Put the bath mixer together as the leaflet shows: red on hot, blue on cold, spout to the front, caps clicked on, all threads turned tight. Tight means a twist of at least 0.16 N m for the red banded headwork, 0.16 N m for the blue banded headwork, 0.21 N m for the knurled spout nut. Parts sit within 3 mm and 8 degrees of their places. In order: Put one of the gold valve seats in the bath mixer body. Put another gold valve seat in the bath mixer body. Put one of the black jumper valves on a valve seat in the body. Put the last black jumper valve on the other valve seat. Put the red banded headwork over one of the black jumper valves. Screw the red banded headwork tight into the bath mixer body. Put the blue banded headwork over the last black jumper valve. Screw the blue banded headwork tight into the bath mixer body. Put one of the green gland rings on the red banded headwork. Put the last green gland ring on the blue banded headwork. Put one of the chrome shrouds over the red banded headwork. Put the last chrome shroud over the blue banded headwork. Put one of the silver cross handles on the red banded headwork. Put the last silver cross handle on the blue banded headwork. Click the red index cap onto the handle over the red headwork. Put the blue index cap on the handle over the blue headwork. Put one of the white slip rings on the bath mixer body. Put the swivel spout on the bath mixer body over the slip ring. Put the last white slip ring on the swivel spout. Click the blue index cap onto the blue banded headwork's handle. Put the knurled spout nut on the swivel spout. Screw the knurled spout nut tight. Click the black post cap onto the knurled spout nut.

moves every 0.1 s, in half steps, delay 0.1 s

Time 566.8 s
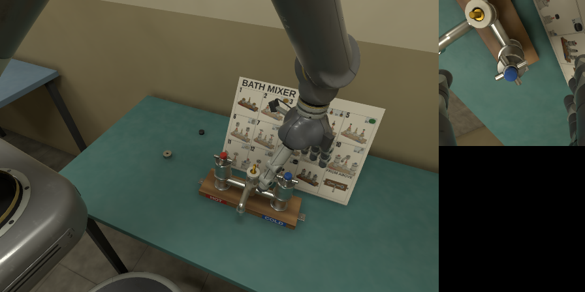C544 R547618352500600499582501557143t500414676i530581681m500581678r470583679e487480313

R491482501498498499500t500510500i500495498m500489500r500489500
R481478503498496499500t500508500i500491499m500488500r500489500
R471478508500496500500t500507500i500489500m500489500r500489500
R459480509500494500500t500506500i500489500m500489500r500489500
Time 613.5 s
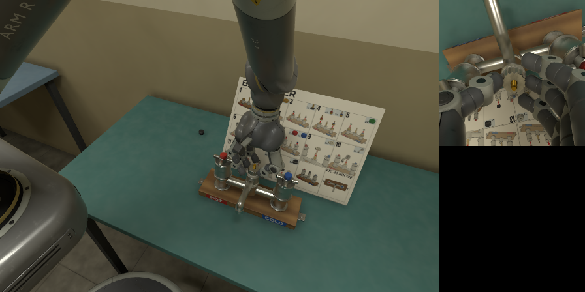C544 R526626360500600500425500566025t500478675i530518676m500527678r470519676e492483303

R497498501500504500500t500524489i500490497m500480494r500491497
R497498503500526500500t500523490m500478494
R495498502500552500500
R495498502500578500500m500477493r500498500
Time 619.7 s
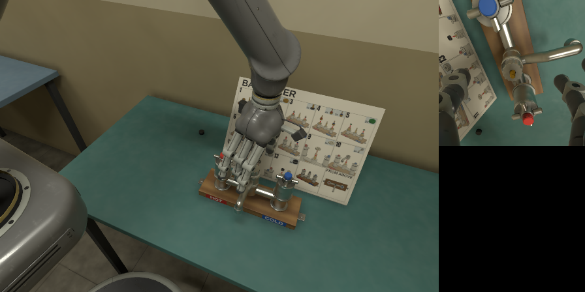C544 R526620361500600500432500427140t500419680i530614666m500583681r470614666e461477347

Rt500488496i500511491r500511491
hold
Rt500501499m500497500
R500496500t500511500m500489500
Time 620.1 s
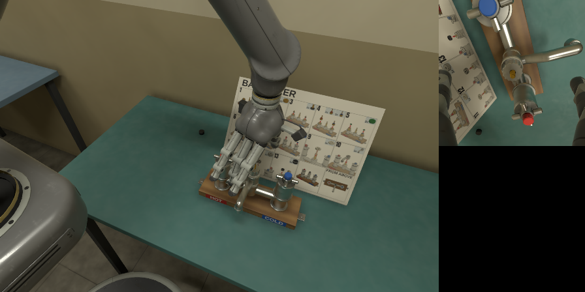C544 R526620361500600500432500427152t500408676i530624657m500589678r470624657e461477347

R500492500m500489500
R496488500500498500500t500510499m500490499
R490486503500496500500t500508499m500490499
R483484504498494499500t500507499m500489499
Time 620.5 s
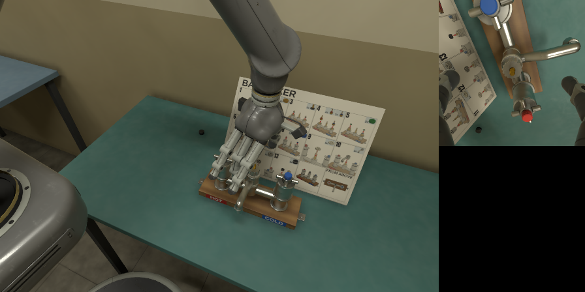C544 R525617361500600500433500426130t500421676i530625657m500575678r470624657e459476346

R476484505498492499500t500506500m500488500
R468488509499488502500t500507500m500487500
R464492509499486502500t500507500m500487500
R459496511499484502500t500508500m500488500
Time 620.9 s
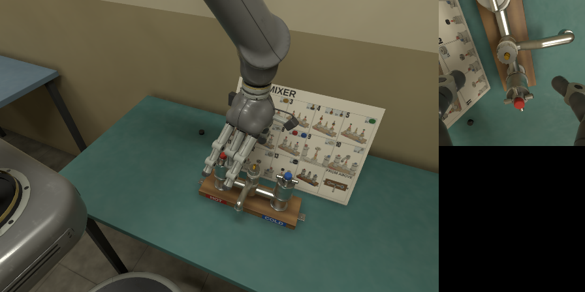C544 R518614362500600499439499421107t500429676i530625657m500559678r470625657e454472345

R453500515499482502500t500508499m500487500e481486493
R452506517497482501500t500509500m500487496e483490495
R454508518497482501500t500509500m500488491e480494501
R453512520499482502500t500510500m500487483e481496505
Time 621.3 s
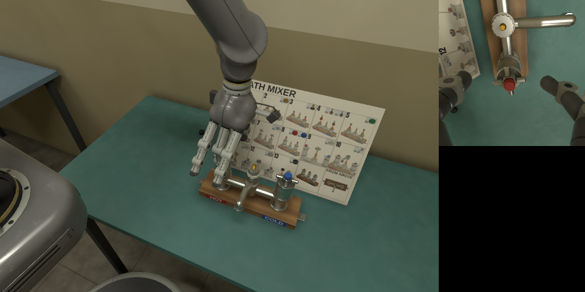C544 R508615366499600498451498413082t500438676i530625657m500543674r470625657e450470344

R453512520500482500500t500510500m500489486e484496507
R455514521500482500500t500510500m500489491
R457516521497482501500t500510496m500491497
R456520523497482501500t500512490m500495499
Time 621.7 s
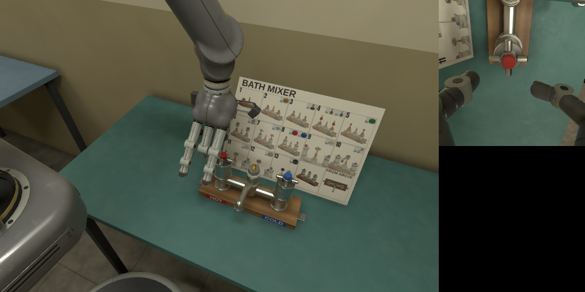C544 R497619371499600497464497407057t500449675i530625657m500530660r470625657e446470346

R459520527499482502500t500512487m500496500
R462520525499484502500t500513485
R464522526500484500500t500511490
R462524530500482500500t500509494
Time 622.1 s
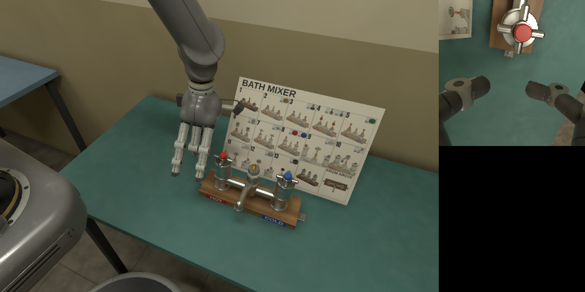C544 R489624377499600496477496403037t500465659i530625657m500526660r470625657e444472350

R464524531498484499500t500506498
R468526532498484499500t500495504i500499501m500497499r500499501
R471526536500484500500t500501502i500501500m500501500r500501500
R472526536499484502500t500503500m500501500
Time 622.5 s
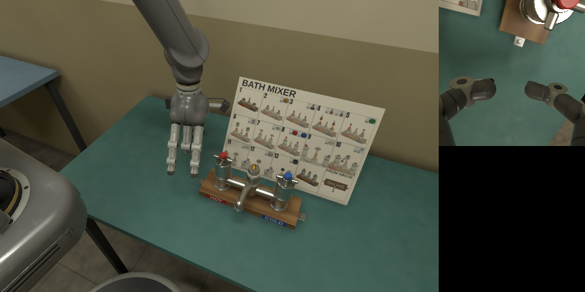C544 R481629384500600495490495401034t500467660i530625657m500525660r470625657e441476356

R474526537499484502500
R476526538500484500500i500499501
R481526542500486500500
R483526543500486500500
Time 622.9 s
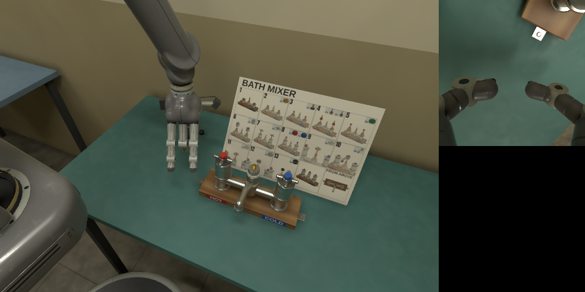C544 R476635393500600494502493400031t500472658i530624657m500526660r470623658e439482362

R486526544500486500500
R490526546500488500500
R494526547500488500500
R498524547500488500500e504532521
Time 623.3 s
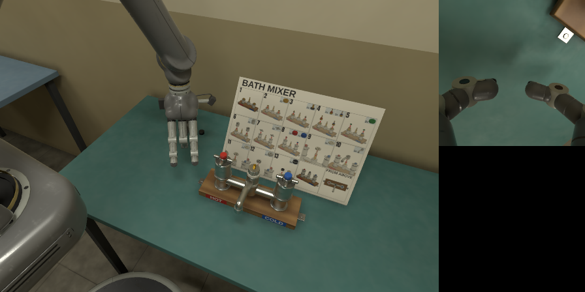C544 R474641403501600493512493401031t500472658i530624657m500526660r470623658e438489369

R500524548500488500500e507532520
R504522549500490500500
R508522551501490498500
R512520550501492498500
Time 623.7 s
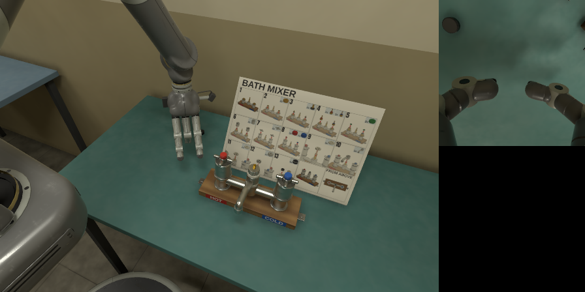C544 R474646413501600492519492402031t500472658i530624657m500526660r470623658e439495373

R515518549502492501500
R518518546502492501500
R521518545500494500500
R521514543500496500500
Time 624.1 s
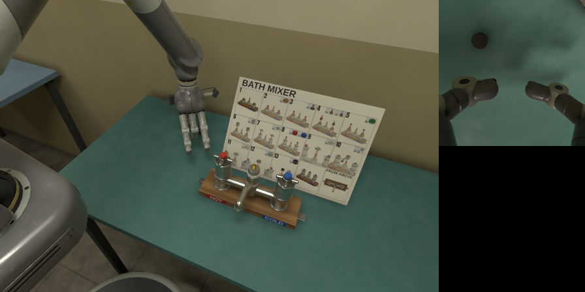C544 R478651425502600492526492404031t500472658i530624657m500526660r470623658e441506378

R521512539501496498500
R521512532
R518510529502498501500
R514508523502498501500
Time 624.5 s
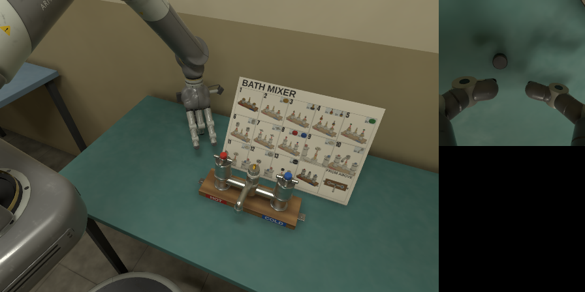C544 R483653433502600492528492404031t500472658i530624657m500526660r470623658e443514381

R511508515
R507506509
R504506506
R503504503
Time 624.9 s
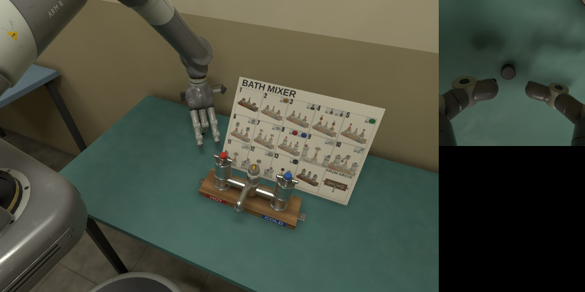C544 R485655436502600492529492405031t500472658i530624657m500526660r470623658e444517382

hold
hold
hold
R501506498
R501516498
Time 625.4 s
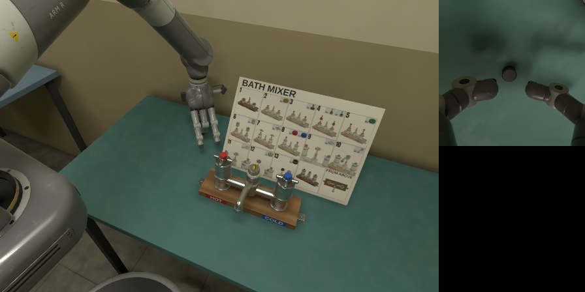C544 R485656436502600492529492405031t500472658i530624657m500526660r470623658e444518382

R501526498
R498530499
R498524499
R500516500
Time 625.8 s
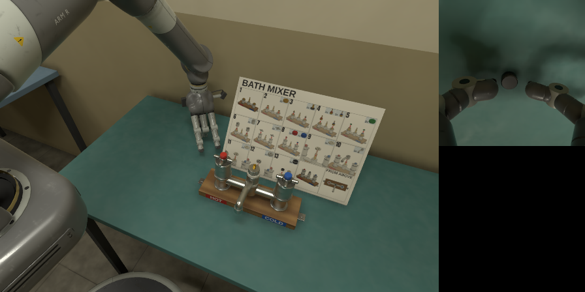C544 R485661435502600492529492405031t500472658i530624657m500526660r470623658e445522383

hold
hold
Rt500503500m500496500
Rt500504500m500495500
